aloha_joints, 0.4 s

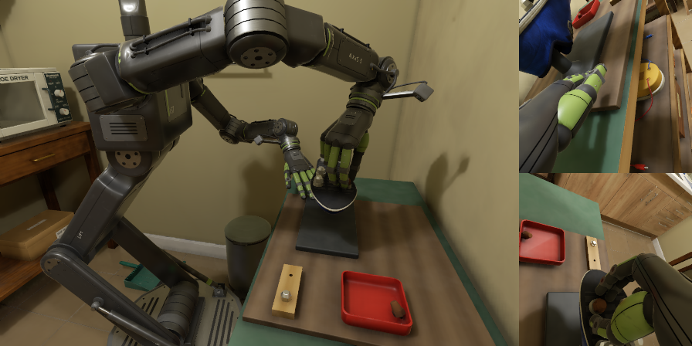R joints 107 18 -123 65 112 -110 170, 512 -231 167, 0 0 -100, -68 -73 0, 25, tips 15 27 124, 24 67 126, 6 67 126, -10 41 64, -22 39 59. L joints 30 30 -44 104 63 -62 -29, 431 39 -4, 5 -15 -99, -31 94 -16, 29, tips 56 -104 74, 27 -141 100, 5 -154 102, -18 -145 97, -40 -123 85. Torso joints 398. Base. Camera 364 -771 400, -5 92 -38, 100 5 -2
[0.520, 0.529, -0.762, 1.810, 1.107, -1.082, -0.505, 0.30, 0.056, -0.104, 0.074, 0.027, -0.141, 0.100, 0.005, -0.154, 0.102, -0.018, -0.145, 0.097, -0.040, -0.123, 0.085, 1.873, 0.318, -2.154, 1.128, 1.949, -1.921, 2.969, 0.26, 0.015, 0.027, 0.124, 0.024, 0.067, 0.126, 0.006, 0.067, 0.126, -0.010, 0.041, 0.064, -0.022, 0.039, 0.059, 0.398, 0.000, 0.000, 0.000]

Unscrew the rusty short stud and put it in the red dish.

[0.541, 0.514, -0.794, 1.784, 1.075, -1.135, -0.477, 0.14, 0.056, -0.103, 0.074, 0.027, -0.143, 0.097, 0.005, -0.129, 0.122, -0.018, -0.145, 0.097, -0.040, -0.123, 0.085, 1.857, 0.311, -2.151, 1.083, 1.976, -1.935, 3.007, 0.26, 0.015, 0.026, 0.125, 0.024, 0.067, 0.126, 0.006, 0.066, 0.126, -0.010, 0.041, 0.066, -0.022, 0.039, 0.059, 0.398, 0.000, 0.000, 0.000]
